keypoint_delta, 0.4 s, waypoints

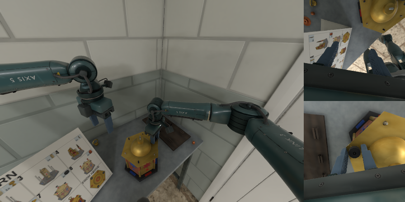R 16 464 367, 0 100 -1, -56 -1 -83, 30. L -183 285 283, -1 100 0, 89 1 -46, 68. Base. Camera 618, 0 53 85, 100 0 0

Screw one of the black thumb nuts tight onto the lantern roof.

R500500500504500478495500522 B500500500
